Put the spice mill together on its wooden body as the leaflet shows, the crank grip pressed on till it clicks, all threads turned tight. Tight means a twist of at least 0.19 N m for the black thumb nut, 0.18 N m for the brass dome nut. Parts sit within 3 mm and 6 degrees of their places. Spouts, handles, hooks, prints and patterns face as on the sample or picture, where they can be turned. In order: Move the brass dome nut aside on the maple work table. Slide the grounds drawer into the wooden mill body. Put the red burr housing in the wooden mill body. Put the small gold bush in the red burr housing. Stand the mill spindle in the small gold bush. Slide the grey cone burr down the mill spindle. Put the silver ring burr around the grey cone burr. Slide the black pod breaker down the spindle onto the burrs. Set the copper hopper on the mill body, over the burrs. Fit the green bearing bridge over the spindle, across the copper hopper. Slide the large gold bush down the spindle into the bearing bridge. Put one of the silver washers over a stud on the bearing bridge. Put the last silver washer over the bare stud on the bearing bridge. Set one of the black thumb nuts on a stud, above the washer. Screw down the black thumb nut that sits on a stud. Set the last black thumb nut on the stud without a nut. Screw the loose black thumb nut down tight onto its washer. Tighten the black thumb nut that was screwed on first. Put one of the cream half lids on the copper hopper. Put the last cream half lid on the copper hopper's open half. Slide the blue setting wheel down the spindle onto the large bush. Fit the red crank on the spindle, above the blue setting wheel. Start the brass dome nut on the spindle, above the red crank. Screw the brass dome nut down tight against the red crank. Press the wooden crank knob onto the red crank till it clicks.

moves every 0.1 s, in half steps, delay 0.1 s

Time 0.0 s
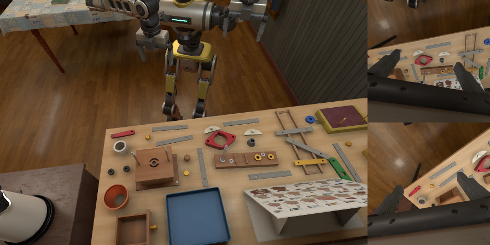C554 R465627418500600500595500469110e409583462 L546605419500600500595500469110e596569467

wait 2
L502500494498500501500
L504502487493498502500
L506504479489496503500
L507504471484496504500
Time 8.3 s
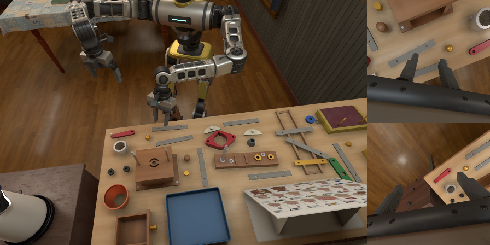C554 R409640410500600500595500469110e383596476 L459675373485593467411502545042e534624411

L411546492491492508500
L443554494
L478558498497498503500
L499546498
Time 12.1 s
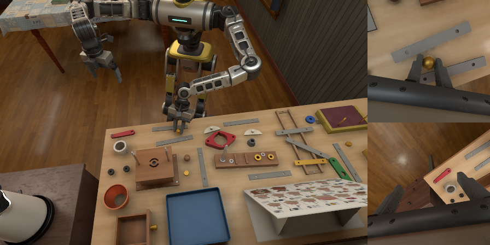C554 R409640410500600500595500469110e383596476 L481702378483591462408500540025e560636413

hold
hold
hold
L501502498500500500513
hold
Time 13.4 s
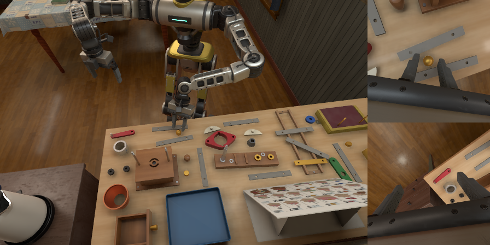C554 R410640410500600500595500469110e383596476 L485685378483591463409500541038e563628413

L580432490506508493500e568458518
L599456490509510492500
L608472488509510492500
L612484487509510492500
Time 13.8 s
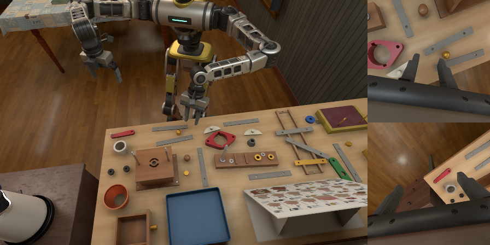C554 R410640410500600500595500469110e383596476 L504676376486594468412502547038e579621418

L612488487509512492500
L612488489511512491500
L612488489511510491500
L612488487509510492500
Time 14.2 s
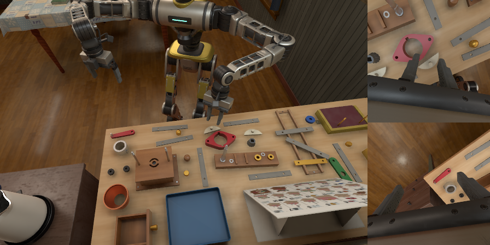C554 R410640410500600500595500469110e383596476 L527674373489596476416504554038e593620428

L612488487509512492500
L612486487511512493500
L612486487511512493500
L612486487509512492500e524492530
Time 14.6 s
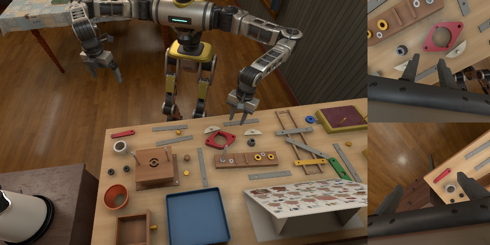C554 R410640410500600500595500469110e383596476 L551671371492598484421504561038e601620436

L612488489509512492500e520492525
L612488489511512493500e513492519
L614488488511512493500
L612486487511512493500
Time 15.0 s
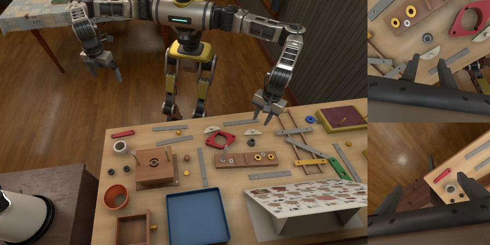C554 R410640410500600500595500469110e383596476 L576668368496600491427503568038e605618440

L610486489510512495500
L599488490508510494500
L584490491508510494500
L561492493506508495500
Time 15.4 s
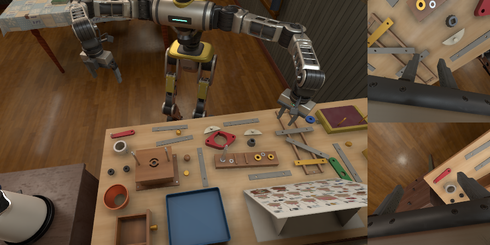C554 R410640410500600500595500469110e383596476 L597665366499600499433500574038e604618439

L542494493503504497500
L521496498
hold
hold
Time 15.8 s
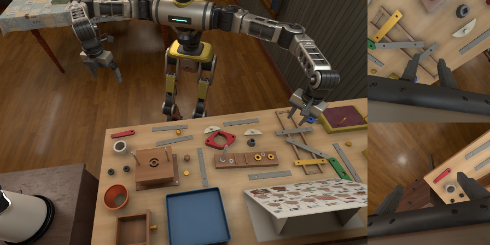C554 R410640410500600500595500469110e383596476 L602664366500600500434500575038e603617437

hold
B501500501
B507500509
B515500520
B519500524
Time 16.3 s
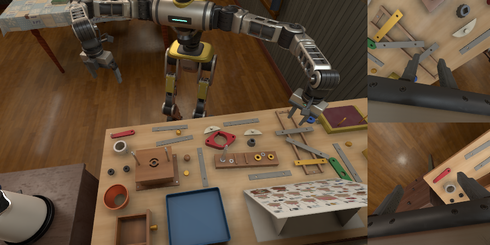C554 R411640405500600500596500472110e383596471 L605664366500600500432500573038e604617438

B513500515
L500500500 B508500500
B509500484
B518500470
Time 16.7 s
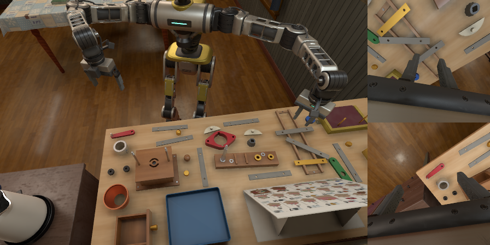C554 R412640400500600500596500473110e382596465 L607664364500600500430500572038e603617434

R497504497 L495502494 B527499458
R496502499 L495502494502502501500 B535499448
B541498438
L498500499 B546497431
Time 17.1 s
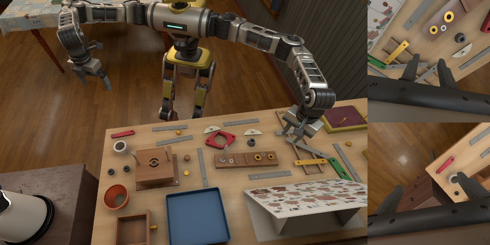C554 R395640400500600500592500461110e373596469 L583665338500600500441499581038e586617405

R498502499 L498500499 B549496426
B550496423
B550496422
L500498500498500499500 B549497424
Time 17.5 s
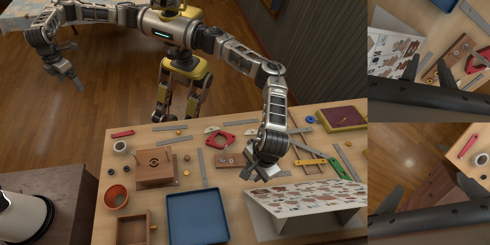C554 R366640405500600500581500441110e359596478 L535665303500600501461499592038e553617367

B547497429
B542498436
B536498445
B529499455
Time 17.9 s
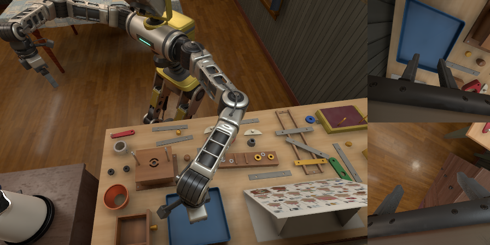C554 R340640415500600500568500426110e350596487 L486665281500600500480500598038e518617341

L504500501 B522499466
R502498499 L504500501 B514499479
L506500502
R502498499
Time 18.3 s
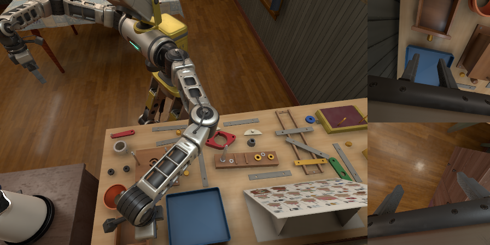C554 R330640421500600500561500421110e346596491 L463665275500600500489500599038e505617334

hold
L500500500
hold
hold
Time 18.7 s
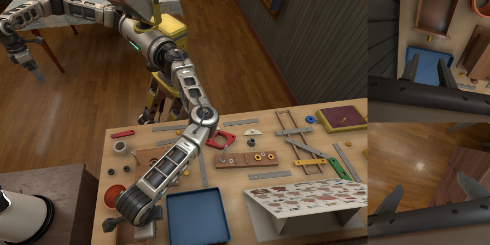C554 R331640421500600500561500421110e347596490 L465665275500600500489500599038e506618334

hold
L494520498500500500497
L488542499
L484558499500502500500
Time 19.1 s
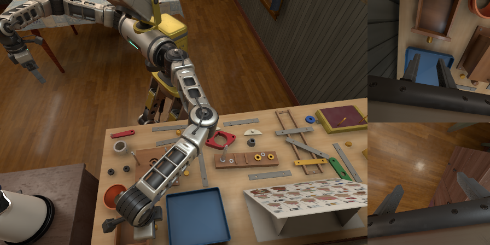C554 R331640421500600500561500421110e347596490 L463670275500600500489500599035e505619334

L484564497
L488560499
L492548500
L496532499
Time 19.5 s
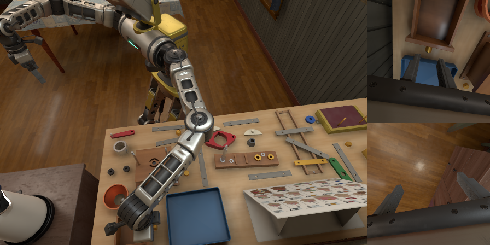C554 R331640421500600500561500421110e346596490 L461681275500600500490500599035e503622333

L498520499
L500510500
hold
hold
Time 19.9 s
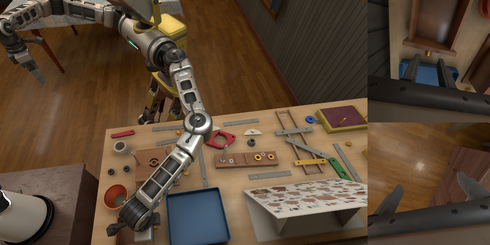C554 R331640421500600500561500421110e346596490 L460684275500600500490500599035e502623333

L504524501
L506548502500502500500
L506564502
L502566501
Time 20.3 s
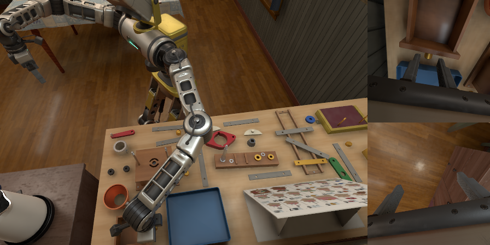C554 R331640421500600500561500421110e346596490 L461692275500600500490500600035e502625333

L500558500
L498546499
L494532500
L492520500
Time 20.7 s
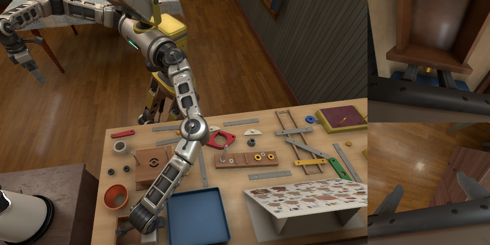C554 R331640421500600500561500421110e346596490 L461703275500600500490500600035e500629333

L492510500
hold
hold
L502498501500500500465
hold
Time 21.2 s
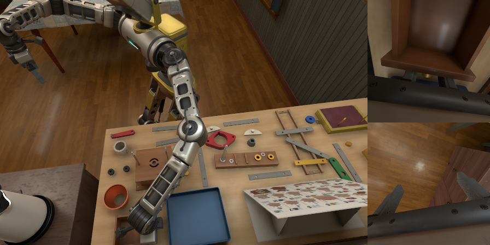C554 R331640421500600500561500421110e346596490 L460704275500600500491500600035e499630333

L500500500
hold
hold
hold
L500474500
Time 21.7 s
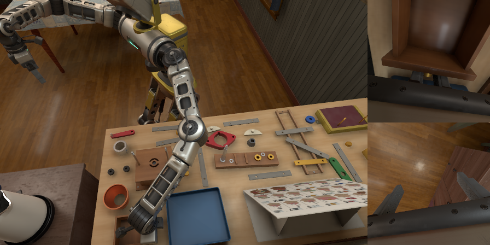C554 R331640421500600500561500421110e346596490 L460704275500600500491500600018e499630333

L500444500
L497416503500498500500
L490402512
L479402527500496500500
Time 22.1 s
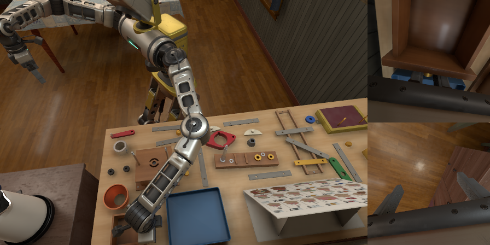C554 R331640421500600500561500421110e346596490 L460691276500600500490500599018e502624333

L468412545500494500500
L454432564502492501500
Re500500500 L446450576502490501500e510482503
L440468582502490501500
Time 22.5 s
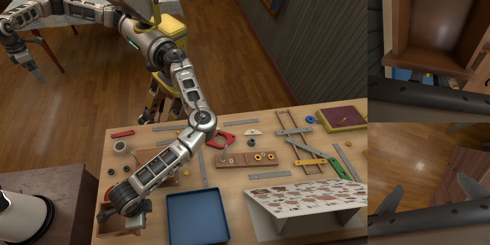C554 R331640421500600500561500421110e346596490 L450673288500600500484500599018e506620334

L439482586502488501500
L438490590502488501500
L438494590500488500500
L440494591500488500500
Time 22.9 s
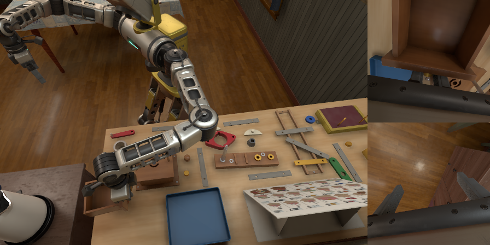C554 R331640421500600500561500421110e347596490 L439670305500600500477500597018e504619334

L442494591502488501500
L444494592502488501500e464492494
L448494593500488500500
L453494597500488500500
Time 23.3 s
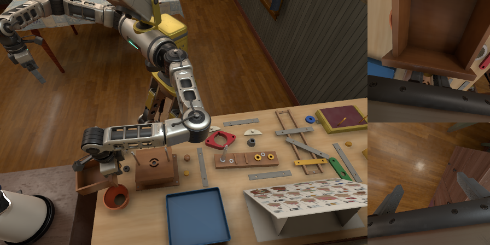C554 R331640421500600500561500421110e347596490 L427669324500600500468500595018e497618332

L456494600502488501500
L458494600502488501500
L460494599500488500500
L464494600500488500500
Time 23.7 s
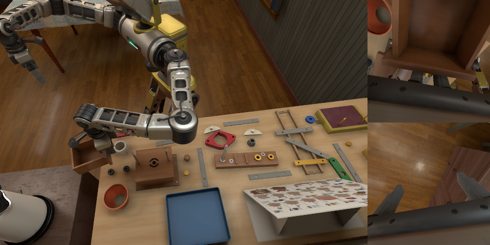C554 R331640421500600500561500421110e347596490 L417668345500600500460500592018e486618331

L468494603501488502500e439490503
L471492604501488502500e433484507
L475492605500488500500
L477494606500488500500
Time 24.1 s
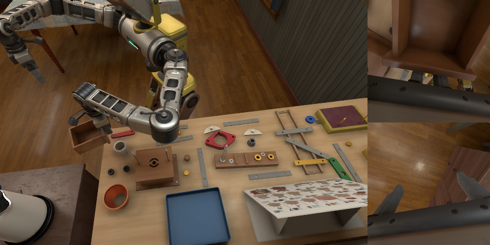C554 R331640421500600500561500421110e347596490 L411666367500600500453500588018e471615333

L477494606502488501500
L478494604502488501500
L478494602500488500500
L481494592500488500500
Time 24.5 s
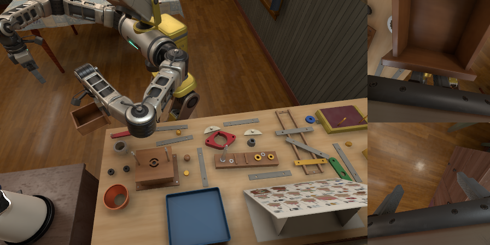C554 R331640421500600500561500421110e347596490 L406665390500600500445500584018e453613339

L483496578500490500500
L488496555502494501500
L491498537502496501500
L497498518
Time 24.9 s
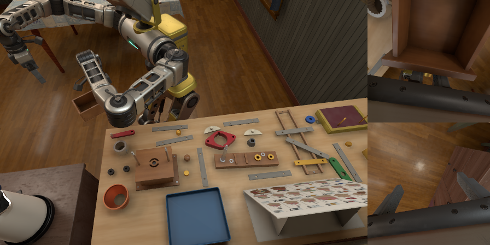C554 R331640421500600500561500421110e347596490 L403664406500600500440500580018e442612345

hold
hold
hold
hold
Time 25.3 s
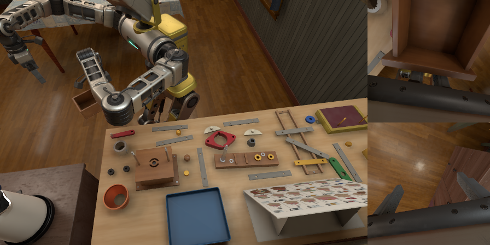C554 R331640421500600500561500421110e347596490 L403664406500600501440500580018e442612345

B500500505
B500500513
B500500523
R501500498 B500500532
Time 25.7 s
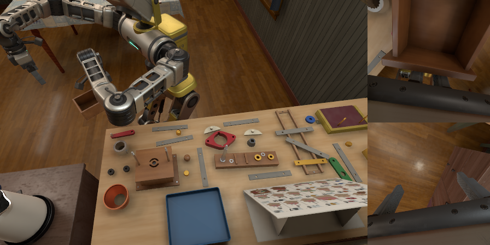C554 R332640416500600500564500423110e345596486 L405664404500600501437500578018e446612345

B500500541
R501500498 B500500549
B500500557
R502500499 L501500498 B500500564
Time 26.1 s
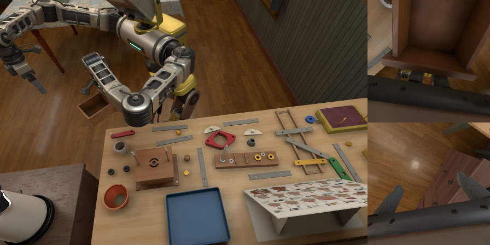C554 R339640399500600500574500433110e343596470 L413664397500600501427500568018e462612344

B500500569
B500500574
B500500578
R501500498 B500500581
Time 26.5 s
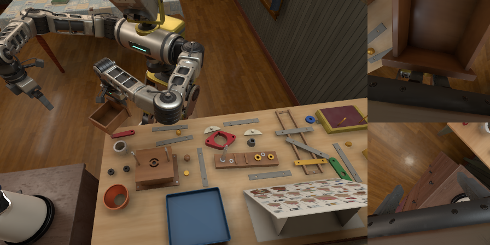C554 R355640374500600500587500450110e343596444 L427664388500600501414500551018e487612347

L502500501 B500500582
B500500583
L500500500498498499500 B500500583
B500500581
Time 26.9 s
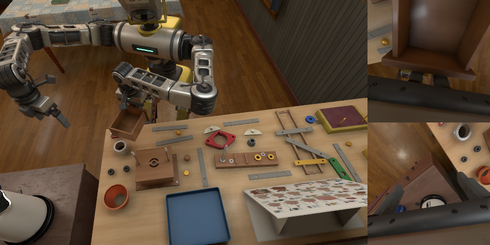C554 R379640350500600500596500473110e350596415 L445664381500600500404500527018e513612356

B500500577
B500500573
B500500569
B500500563
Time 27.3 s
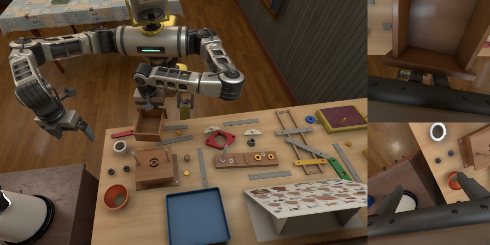C554 R404640335500600500600500495110e362596392 L462664380500600500400500505018e534612370

B500500556
R498500501 B500500549
L498498501500502500500 B500500541
B500500532
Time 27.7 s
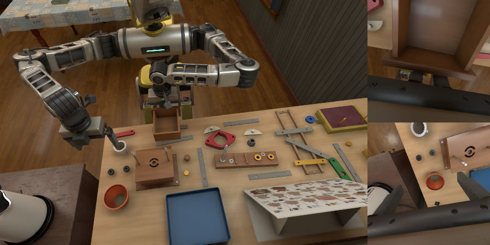C554 R423640328500600500600500510110e373596378 L474664381500600500400500491018e546612382

B500500522
R498500499 B500500513
R496500501
hold
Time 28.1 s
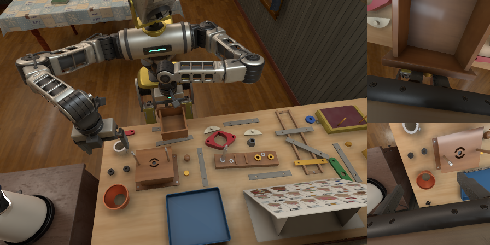C554 R429640326500600500599500514110e376596374 L477664382500600500401500487018e549612386

hold
hold
hold
L479510502
L455522503500502500500
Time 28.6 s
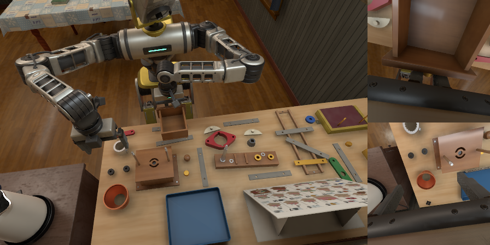C554 R429640326500600500599500514110e376596374 L477664382500600500401500487018e547612385

L430532502
L418540503500502500500
L415548506498502501500
L424556505498502501500
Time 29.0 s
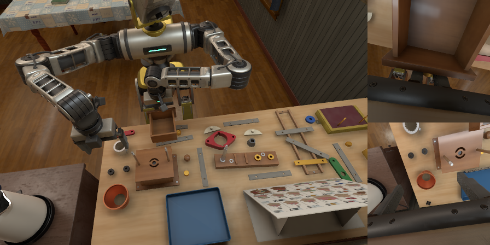C554 R428640326500600500599500514110e376596374 L459673383501600500401501488018e531616380

L451572502
L481586501
L498584501
L500570500
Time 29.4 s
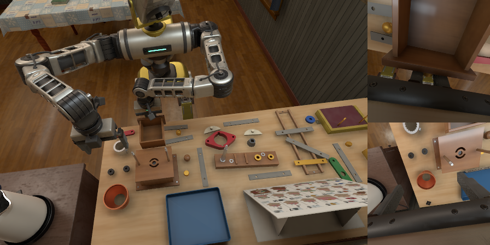C554 R429640326500600500599500514110e376596374 L453688383500600500401500489018e524625379

L500548500
L500532500
L502522501500502500500
L500514500
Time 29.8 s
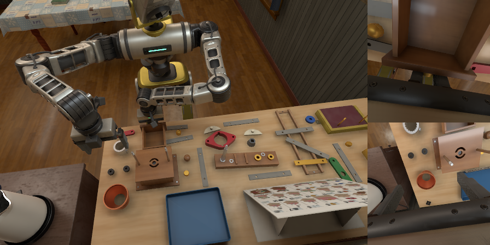C554 R429640326500600500599500514110e376596374 L453698383500600500401500489018e524630379

L500506500
L500502500
hold
hold
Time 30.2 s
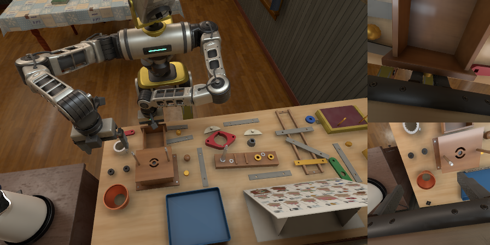C554 R429640326500600500599500514110e376596374 L453699383500600500401500490018e524630379

L495500494500494500500
L492500491500490500500
L493500489500490500500
L495500488500494500500
L497500489
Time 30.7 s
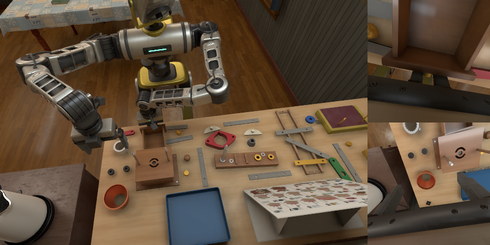C554 R428640326500600500599500514110e376596374 L452699381500600500401500483018e522631379

L498500491
L496500493
L491500495
L495498496500502500500
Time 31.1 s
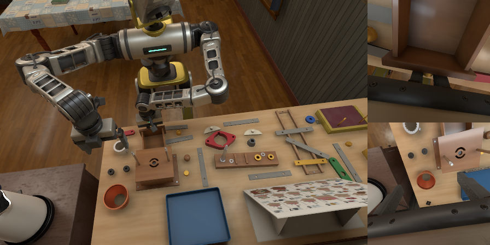C554 R429640326500600500599500514110e376596374 L451700379500600501401500483018e521631379

L499498496500504500500
L504500493500506500500
L506500493500508500500
L506500495
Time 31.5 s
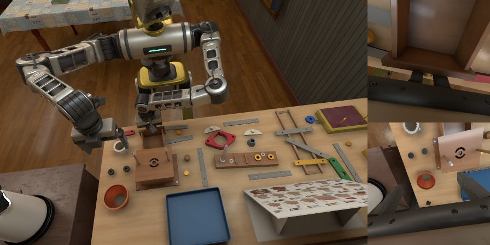C554 R429640326500600500599500514110e376596374 L451700379500600501401500485018e522631379

hold
hold
L506500493500504500500
L512500487500506500500
